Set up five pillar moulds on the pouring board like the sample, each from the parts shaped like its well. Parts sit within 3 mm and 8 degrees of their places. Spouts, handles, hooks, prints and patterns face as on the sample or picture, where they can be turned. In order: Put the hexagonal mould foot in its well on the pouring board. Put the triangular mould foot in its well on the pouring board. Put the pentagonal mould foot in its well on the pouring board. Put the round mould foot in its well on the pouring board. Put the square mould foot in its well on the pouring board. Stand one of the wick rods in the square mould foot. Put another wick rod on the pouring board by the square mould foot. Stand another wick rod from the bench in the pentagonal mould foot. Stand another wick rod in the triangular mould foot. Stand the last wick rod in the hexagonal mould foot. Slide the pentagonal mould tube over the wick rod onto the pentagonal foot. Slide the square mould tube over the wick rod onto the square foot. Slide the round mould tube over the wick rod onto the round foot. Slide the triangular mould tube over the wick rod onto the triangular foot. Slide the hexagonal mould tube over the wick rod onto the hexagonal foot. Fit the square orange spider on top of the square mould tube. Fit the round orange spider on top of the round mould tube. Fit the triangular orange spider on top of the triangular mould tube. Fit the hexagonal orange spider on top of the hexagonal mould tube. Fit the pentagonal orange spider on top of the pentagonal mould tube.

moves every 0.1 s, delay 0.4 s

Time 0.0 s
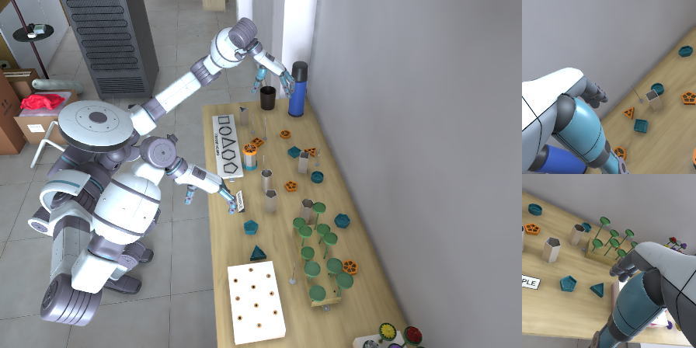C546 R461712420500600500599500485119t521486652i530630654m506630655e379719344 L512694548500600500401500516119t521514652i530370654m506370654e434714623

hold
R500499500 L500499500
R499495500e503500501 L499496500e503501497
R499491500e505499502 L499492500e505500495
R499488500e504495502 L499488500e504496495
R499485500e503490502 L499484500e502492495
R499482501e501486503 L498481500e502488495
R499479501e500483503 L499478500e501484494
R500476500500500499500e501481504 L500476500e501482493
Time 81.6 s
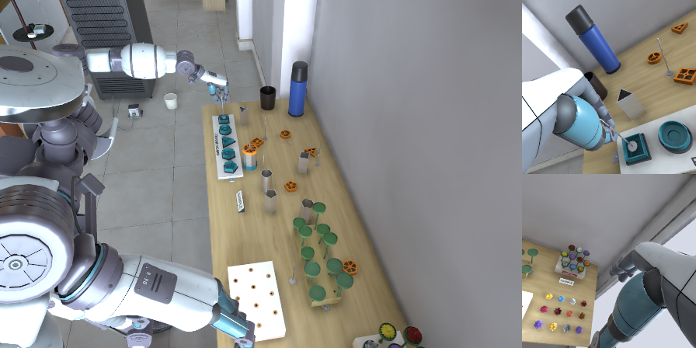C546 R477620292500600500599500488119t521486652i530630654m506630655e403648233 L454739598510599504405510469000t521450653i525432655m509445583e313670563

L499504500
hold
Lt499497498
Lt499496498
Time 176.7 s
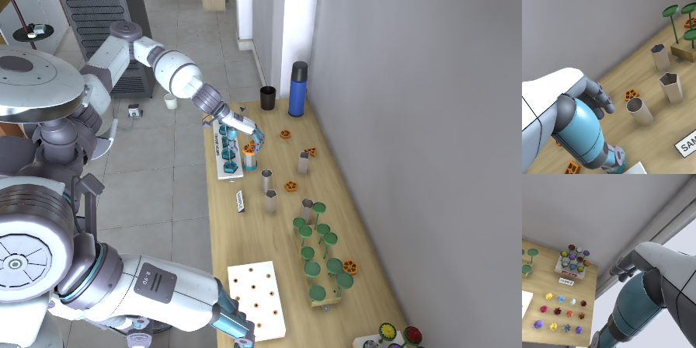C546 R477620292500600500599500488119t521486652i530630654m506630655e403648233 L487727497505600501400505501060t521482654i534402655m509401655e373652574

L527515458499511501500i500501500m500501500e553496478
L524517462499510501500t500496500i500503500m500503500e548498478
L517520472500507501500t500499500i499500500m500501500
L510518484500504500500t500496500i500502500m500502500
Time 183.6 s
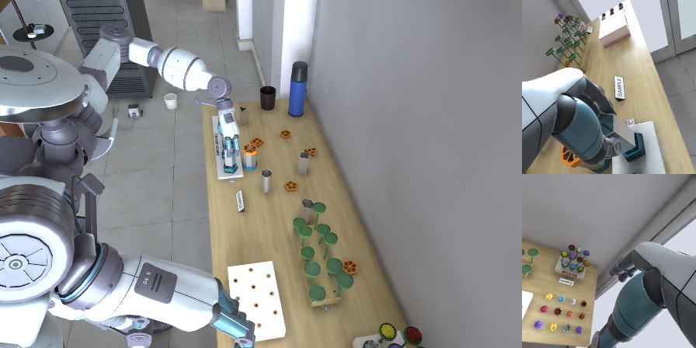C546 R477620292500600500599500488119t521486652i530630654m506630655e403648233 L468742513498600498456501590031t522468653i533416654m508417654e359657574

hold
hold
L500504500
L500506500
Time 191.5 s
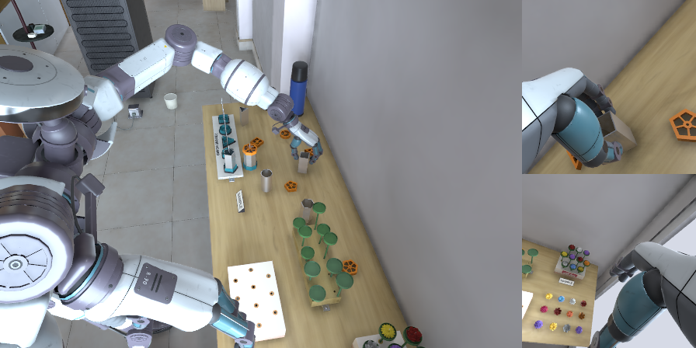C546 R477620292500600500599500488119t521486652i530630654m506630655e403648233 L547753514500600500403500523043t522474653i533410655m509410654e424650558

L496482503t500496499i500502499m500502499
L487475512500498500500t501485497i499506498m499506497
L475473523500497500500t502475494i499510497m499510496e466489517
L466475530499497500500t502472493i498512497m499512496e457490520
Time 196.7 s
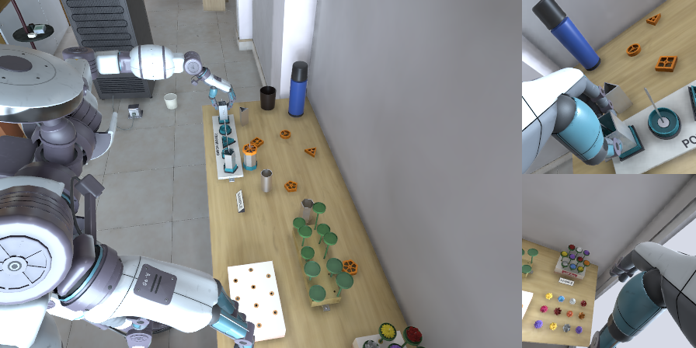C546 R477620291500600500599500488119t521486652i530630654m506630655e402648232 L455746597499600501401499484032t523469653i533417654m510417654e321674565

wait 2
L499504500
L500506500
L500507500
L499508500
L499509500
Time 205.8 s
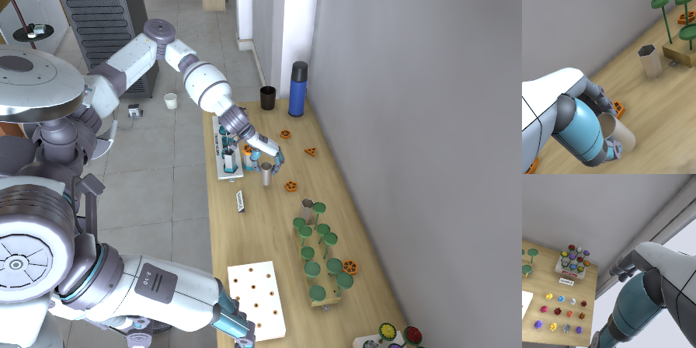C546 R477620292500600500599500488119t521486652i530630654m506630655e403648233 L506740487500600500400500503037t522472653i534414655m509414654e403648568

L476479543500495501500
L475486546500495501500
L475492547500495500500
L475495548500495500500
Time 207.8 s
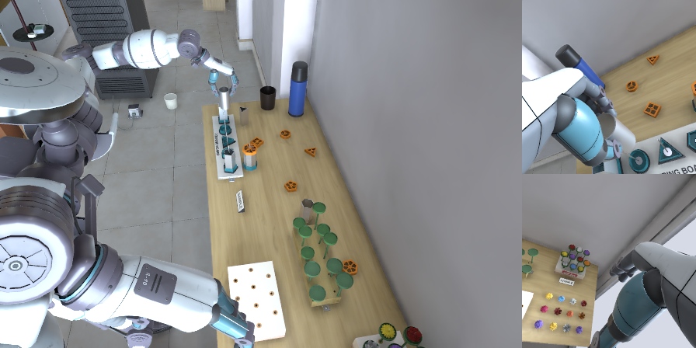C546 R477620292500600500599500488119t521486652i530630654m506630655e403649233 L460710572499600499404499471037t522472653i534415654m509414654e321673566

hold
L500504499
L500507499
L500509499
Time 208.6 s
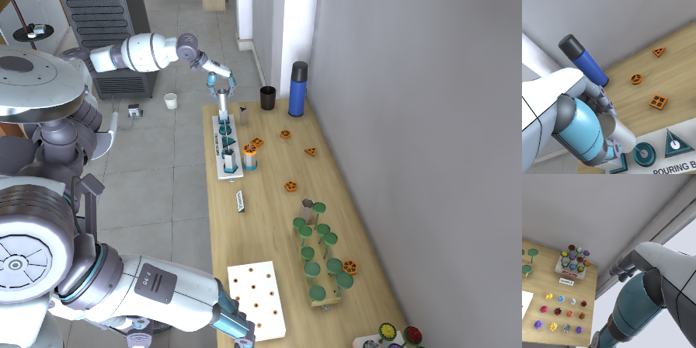C546 R477620292500600500599500488119t521486652i530630654m506630655e403648233 L458715576500600500405500469037t522472653i534415654m509414654e319674564

L500530500e499503499
L499535500e499502499
L499538500e499502499
L500536500
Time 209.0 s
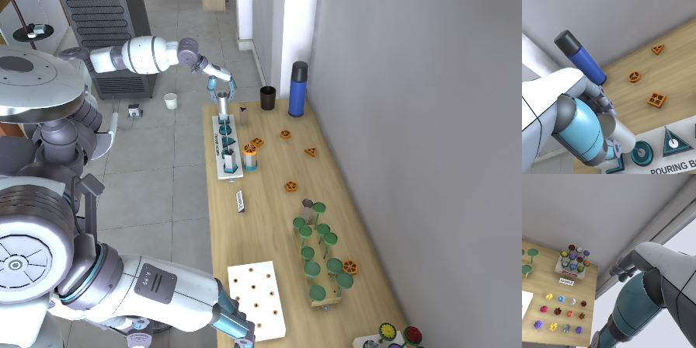C546 R477620292500600500599500488119t521486652i530630654m506630655e403648233 L458721576500600499405500469037t522472653i534415654m509414654e318674564

L500530499
L499524499
L500515500
L500507500
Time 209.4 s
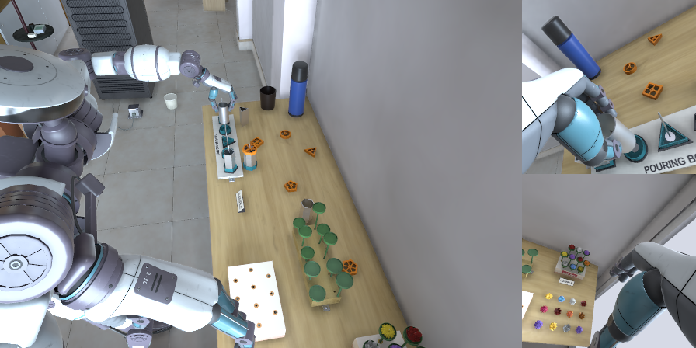C546 R477620292500600500599500488119t521486652i530630654m506630655e403648233 L458735576500600499405499469037t522472653i534415654m509414654e318675564

L499504500
hold
hold
hold
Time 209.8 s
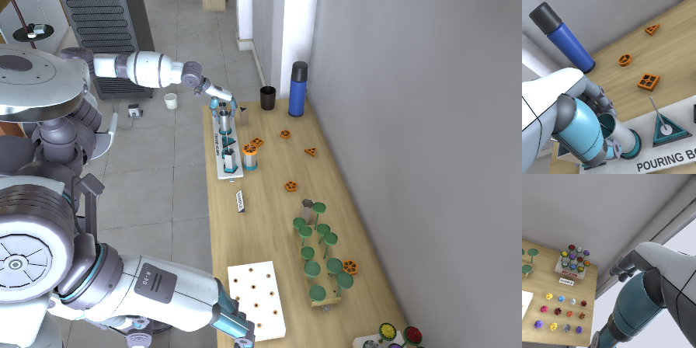C546 R477620292500600500599500488119t521486652i530630654m506630655e402648232 L458745576500600499405500469037t522472653i534415654m509414654e319674565

hold
hold
hold
hold
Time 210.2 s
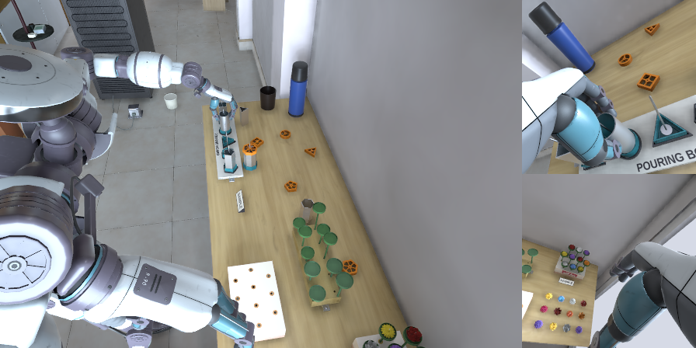C546 R477620292500600500599500488119t521486652i530630654m506630655e402648232 L458745576500600499405500469037t522472653i534415654m509414654e319674565

L500504500
L500506500
L499507500
L499509500
L499510501e502493502
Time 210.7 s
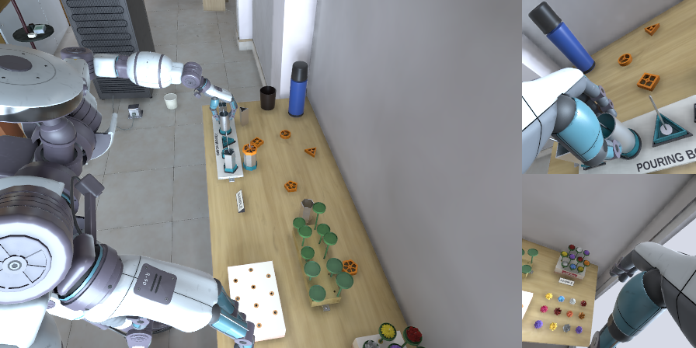C546 R477620292500600500599500488119t521486652i530630654m506630655e402648232 L458745576500600499405500469037t522472653i534415654m509414654e319674565

L499510501e502492502
L500510500
L500509500
L499509500t503472492m500513496
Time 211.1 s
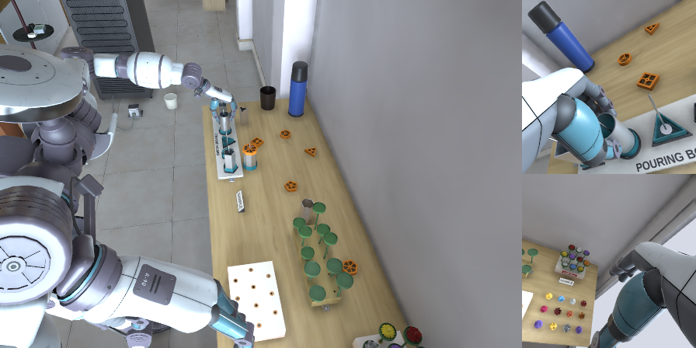C546 R477620291500600500599500488119t521486652i530630654m506630655e402648232 L458746576501600499405500469036t521472653i534415654m509414654e319673565

hold
hold
hold
L499506500
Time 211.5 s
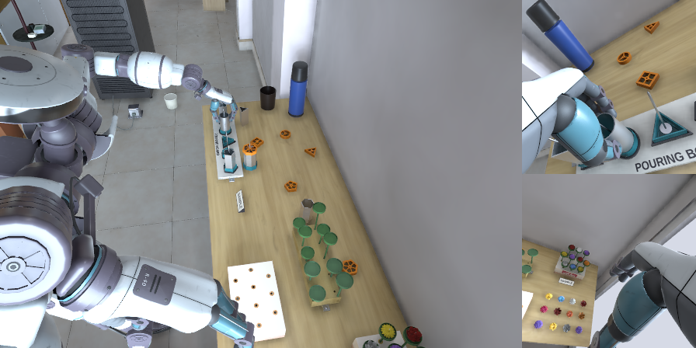C546 R477620291500600500599500488119t521486652i530630654m506630655e403648233 L458748576501600499405500469036t521472653i534416654m509415654e320671565

L499504500
L499503500
L499501500
L499499500
L500498500
L500498500
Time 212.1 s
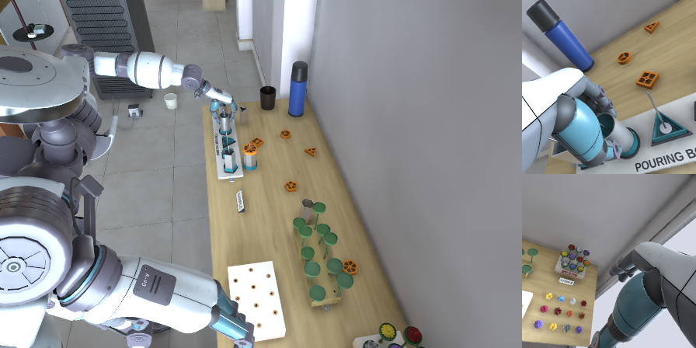C546 R477620291500600500599500488119t521486652i530630654m506630655e403648233 L458748576501600499405500469036t521472653i534416654m509414654e320671565

L500498500t503478495i498510498m500510497
Lt502480495i498509498
Lm500509498
hold
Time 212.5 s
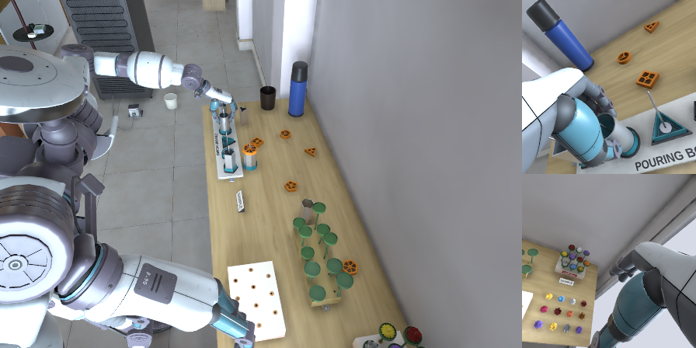C546 R477620292500600500599500488119t521486652i530630654m506630655e403648233 L458747576500600499405500469037t522472653i534416654m509414654e319671565

hold
L500501500t501486497i499507498m500507498
Lt500496499i500502499m500502499
L500501500t500501500i500499500m500499500
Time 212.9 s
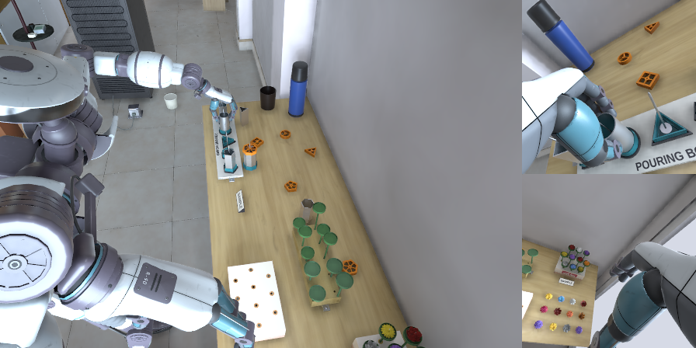C546 R477620292500600500599500488119t521486652i530630654m506630655e403648233 L458747576500600499405500469037t522472653i534415654m509414654e319671565

hold
Lt500501500i500499500m500499500
Li500499500m500499500
Lt500503500i500497500m500497500
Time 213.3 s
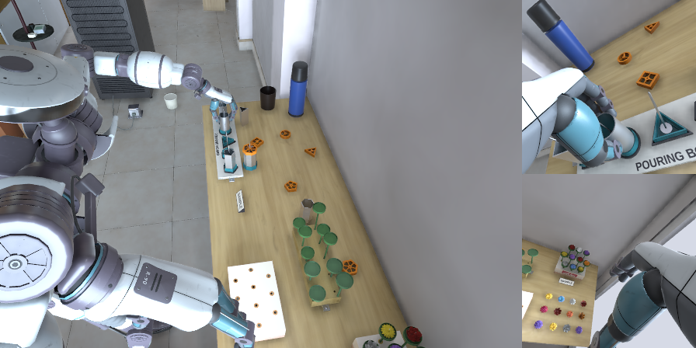C546 R477620292500600500599500488119t521486652i530630654m506630655e403648233 L458747576500600499405500469038t522473653i534415654m509414655e319671565

L500498500t500507500i500492500m500493500
L500489500t500509500i500489500m500490500
L500477500t499500500i500498500m500499500
L500463500i500501500m500502500e497503498
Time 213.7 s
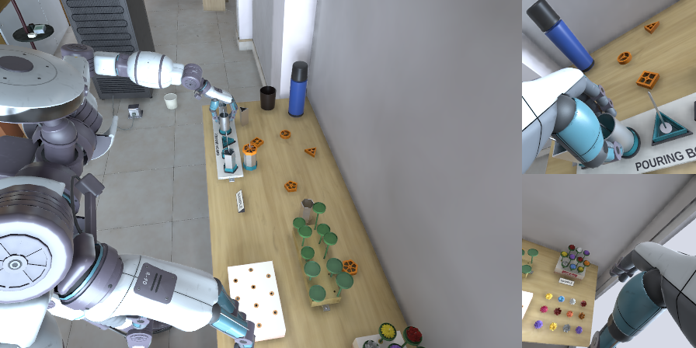C546 R477620292500600500599500488119t521486652i530630654m506630655e403648233 L458747576500600499405500469042t522475653i534413654m509412655e320671565

L502454502e499503499
L512459511e512496505
L524473521501501501500e526489511
L534496529501502501500e537487514
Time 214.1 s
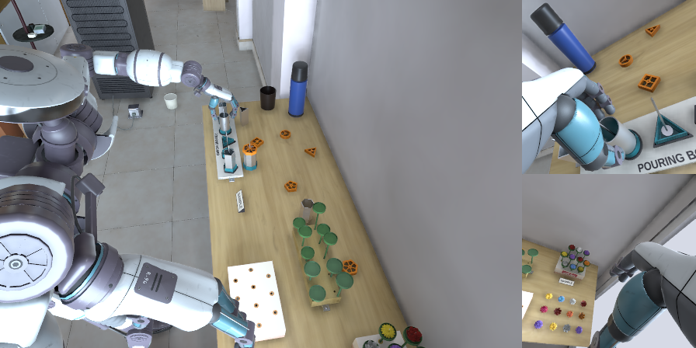C546 R477620292500600500599500488119t521486652i530630654m506630655e403648233 L458742576500600499405500469057t522482653i534404655m509404655e319671565

L539513533e540484514
L534529531500501500500
L528532526
L518530517501501499500
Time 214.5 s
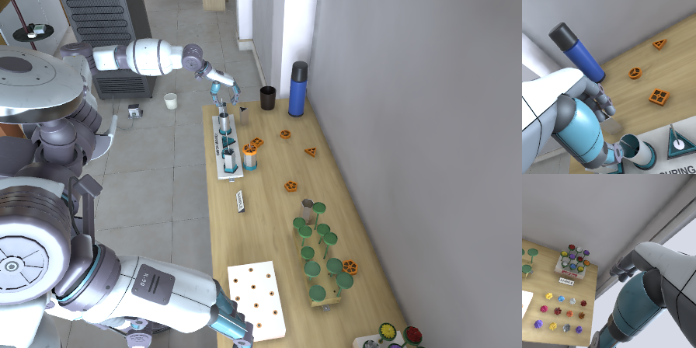C546 R477620291500600500599500488119t521486652i530630654m506630655e403648233 L462727580500600499405500470050t521478653i534407655m509407655e323669567

L508526508
L501516503
hold
hold
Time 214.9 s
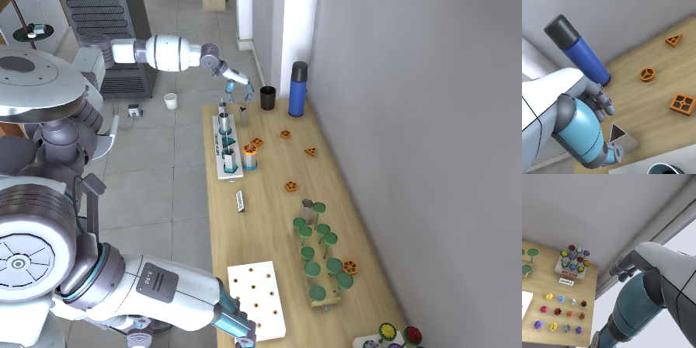C546 R478620292500600500599500488119t521486652i530630654m506630655e403648233 L477735593499600499404499472050t521477653i534407655m509407655e340663572

hold
L501506500
L501512500
L500517500
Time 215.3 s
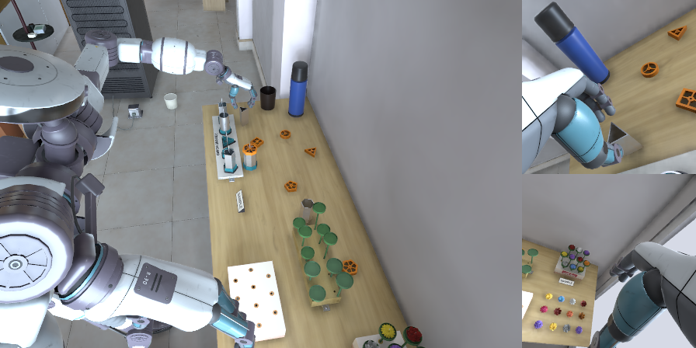C546 R477620292500600500599500488119t521486652i530630654m506630655e403648233 L479742595500600500404500472050t521477653i534407655m509407655e343661573

L499518500
L499517500
L500514500
L500509500
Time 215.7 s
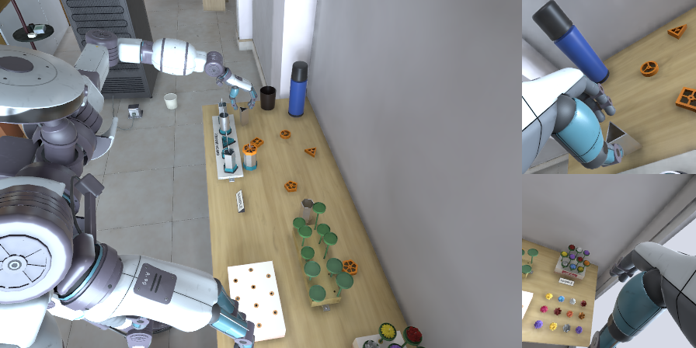C546 R477620292500600500599500488119t521486652i530630654m506630655e403648233 L479744595500600500404500472050t521477653i534407655m509407655e344661573

hold
hold
hold
Lt500497500i500503500m500504500
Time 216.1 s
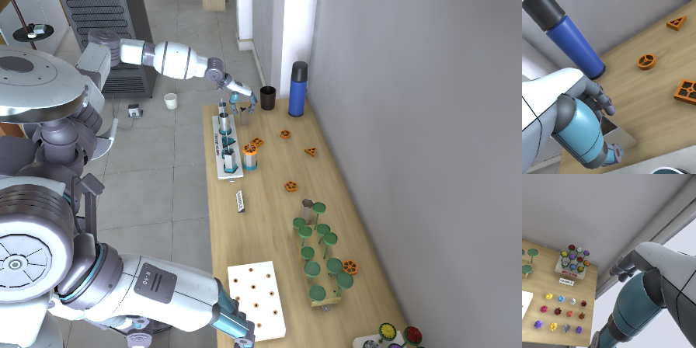C546 R477620292500600500599500488119t521486652i530630654m506630655e403648233 L479751595500600500404500472050t521477653i534407655m509407655e346661573

L500501499t500496500i500505500m500506500
Lt500496500
Lt500496500i500505500m500506500
Lt500496500i500505500m500506500
Li500505500m500506500
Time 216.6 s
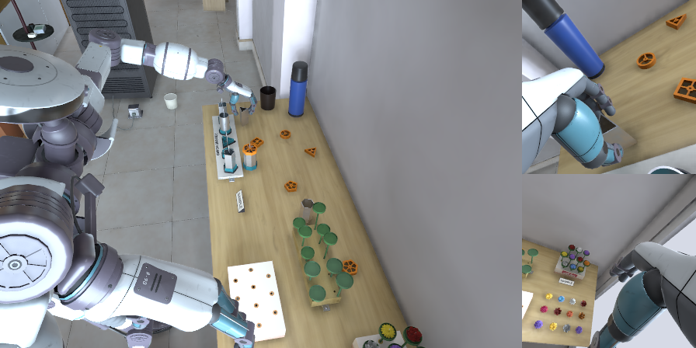C546 R477620292500600500599500488119t521486652i530630654m506630655e403648233 L479752595500600500404500472047t521476653i534408655m509409655e346661573

Lt500496500i500505500m500506500
Lt500496500i500505500m500506500
Lt500496500i500505500m500506500
Lt500496500i500505500m500506500
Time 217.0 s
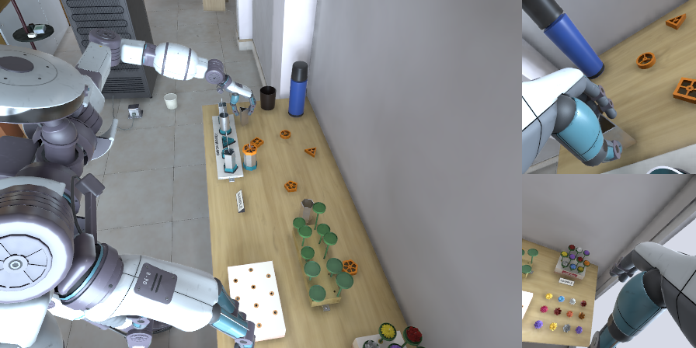C546 R477620292500600500599500488119t521486652i530630654m506630655e403648233 L479752595500600500404500472035t522471653i534415655m509417655e346661573

Lt500501500i500505500m500501499
Lt500501500i499506500m500500499
Li499506500
L500499500i499507500
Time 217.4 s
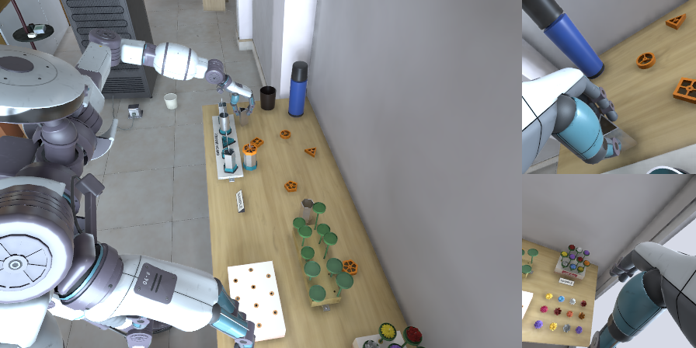C546 R477620292500600500599500488119t521486652i530630654m506630655e403648233 L479752595500600500404500472025t522468653i534420655m509424655e346661573

L500492500i500507499
L500482500
L499470499t500492499i499503499m500502500
L498461496t501488498i499503499m500503499
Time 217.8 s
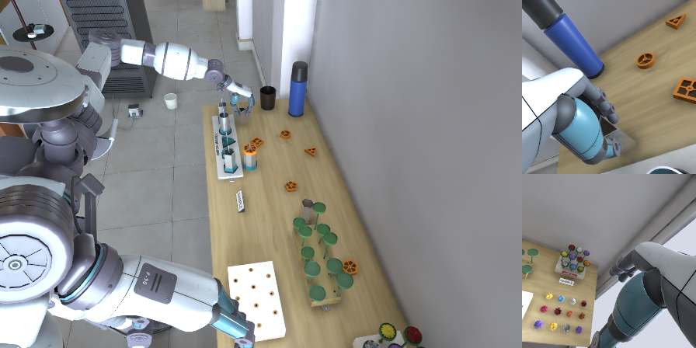C546 R477620292500600500599500488119t521486652i530630654m506630655e403648233 L479752595500600500404500472025t521470654i534425655m509424654e346661573

L495455489500501501500t501486497i499505498m500505498
L492455481500502501500i499506498
L489458474500503500500
L487462468500503500500e482507495
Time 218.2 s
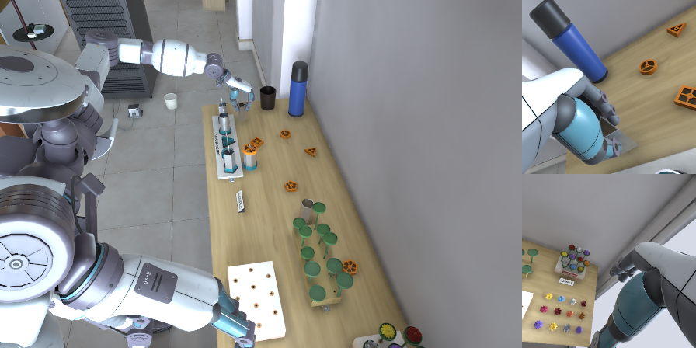C546 R477620292500600500599500488119t521486652i530630654m506630655e403648233 L479743595500600500404500472023t521470654i534428655m509424655e344661573

L485466464500503501500t502490498e482509495
L483469461499503501500
L483473458499504501500
L482478457499504500500
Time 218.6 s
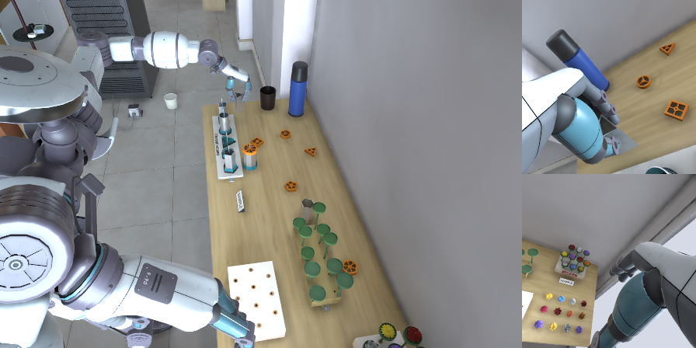C546 R477620292500600500599500488119t521486652i530630654m506630655e403648233 L475725586500600500403500475021t521467653i535428655m509425654e337662571

L483486458499504500500e486506495
L483495462499504501500e488508495
L489507473
L495515486
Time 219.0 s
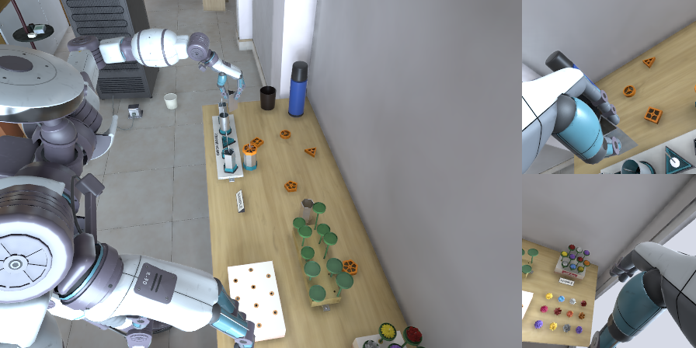C546 R477620292500600500599500488119t521486652i530630654m506630655e403648233 L468712569500600501402500480021t521467653i535428655m509425654e329665569

L498514495499501501500
Lt501493499i498505498m500503499
hold
hold
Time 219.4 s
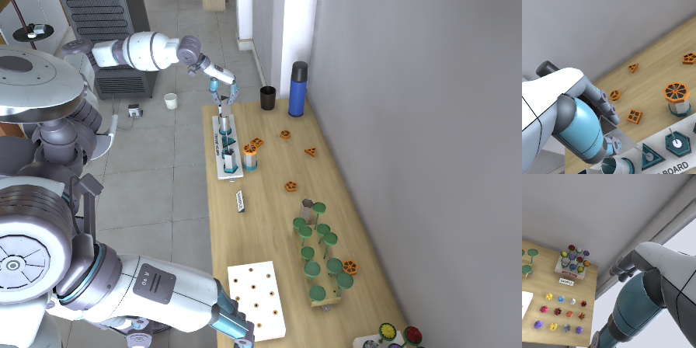C546 R477620291500600500599500488119t521486652i530630654m506630655e403648233 L463711556500600500401500484021t521467653i535428655m509425654e323668567

L499503500499500498500
L498507500498500497500
L498509500
L499510500
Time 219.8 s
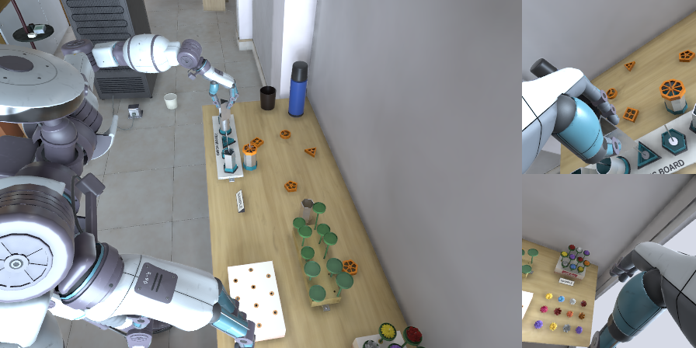C546 R477620292500600500599500488119t521486652i530630654m506630655e403648233 L462714555499600500401499485021t521468653i534427655m509425654e323668567

L500513500500500499500
L501517500
L500523500e499503499
L500529500e500502500
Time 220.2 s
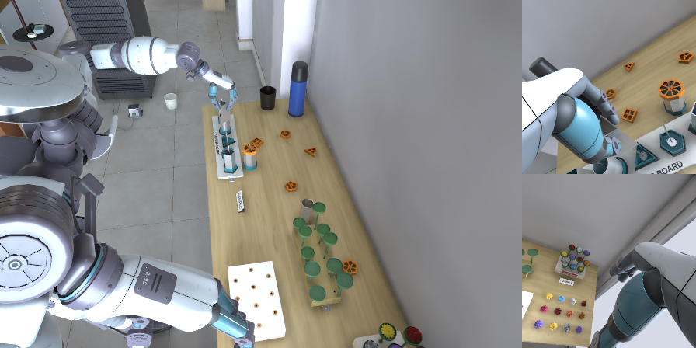C546 R477620292500600500599500488119t521486652i530630654m506630655e403648233 L462716555502600498401502485021t521468653i534427655m509425654e321668566

Re500500500 L500536500e501501500
L500540500e503499501
L500536501t502491498e503499501
L499533500t502490498i499506498m499504498
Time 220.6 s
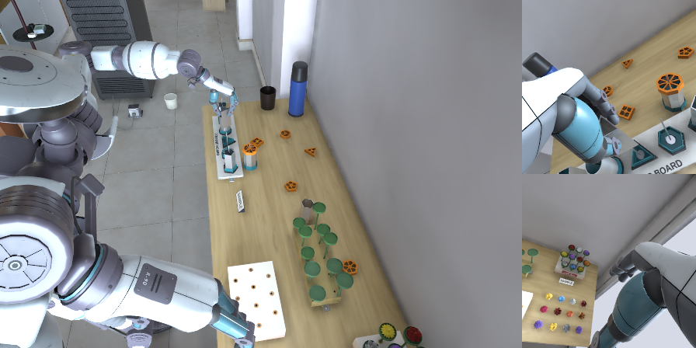C546 R477620292500600500599500488119t521486652i530630654m506630655e403648233 L462725555503600498401502485021t521468653i534427655m509425654e320668566

L500522499t502489498
L499516499t501491498
L500508500t501492498m500503499
hold
